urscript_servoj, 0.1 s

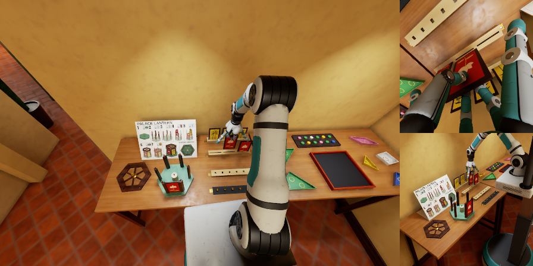R joints 12 41 99 0 40 -9, 600 -114 1042, 0 0 -100, 100 -4 0, 1, tips 0 -7 146, 99 -32 141, 6 7 146, -6 7 147, -99 -33 141. Torso joints 874. Base. Camera 21 174 1816, 64 -8 -76, -13 -99 0
servoj([0.2074, 0.7162, 1.7336, -0.0005, 0.6911, -0.1621])
rq_move(254)
set_thumb([0.000, -0.007, 0.146])
set_index([0.099, -0.032, 0.141])
set_middle([0.006, 0.007, 0.146])
set_ring([-0.006, 0.007, 0.147])
set_little([-0.099, -0.033, 0.141])
set_torso([0.874])
set_base([0.000, 0.000, 0.0000])

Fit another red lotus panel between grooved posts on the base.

servoj([0.1329, 0.6476, 1.7982, -0.0005, 0.6962, -0.1627])
rq_move(244)
set_thumb([0.000, 0.012, 0.131])
set_index([0.100, -0.033, 0.140])
set_middle([-0.006, -0.008, 0.134])
set_ring([0.007, -0.010, 0.133])
set_base([0.000, 0.000, -0.0002])
